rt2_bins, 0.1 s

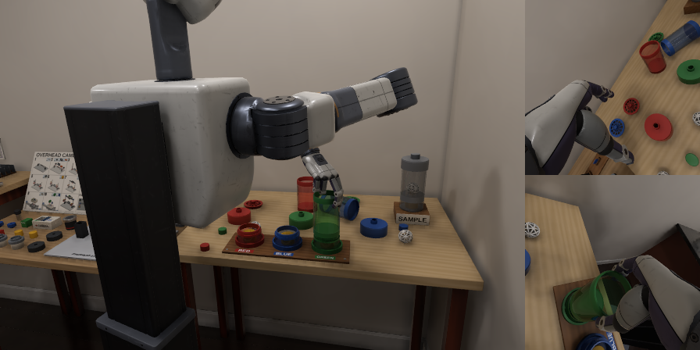R 446 -179 989, 0 0 -100, -50 -87 0, 72, tips 14 5 124, 24 92 126, 7 92 125, -10 43 56, -22 42 51. L 507 222 1093, 3 -1 -100, -97 26 -3, 96, tips 15 10 124, 24 -103 125, 6 -104 125, -10 -40 66, -21 -39 59. Base. Camera -520 -517 1391, 83 47 -30, 48 -87 -5

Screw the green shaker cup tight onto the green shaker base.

0 128 128 128 128 128 128 102 128 128 128 128 128 128 128 128 128 128 128 128 128 128 128 128 128 128 128 128 128 0 128 128 128 128 128 128 128 128 128 128 128 128 128 128 128 128 128 128
